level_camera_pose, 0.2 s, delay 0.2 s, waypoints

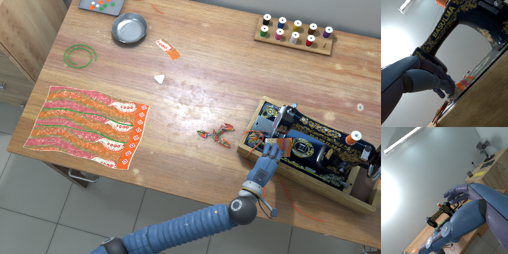R 271 841 -171, -38 6 92, 93 0 38, 116, tips 15 -27 139, 23 111 142, 6 111 142, -11 111 137. L 242 1229 362, 30 60 74, -37 79 -49, 0, tips 15 -39 143, 23 -46 142, 6 -45 143, -10 -42 138. Camera 1337, -2 94 34, 100 2 0
R568710207462506592593500538116t500500500i500500500m500500500r500500500 L561807341530560574463579451000t500500500i500500500m500500500r500500500

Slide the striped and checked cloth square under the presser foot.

L559807338531560574465579450000t501489499i498507497m500504498r500499500
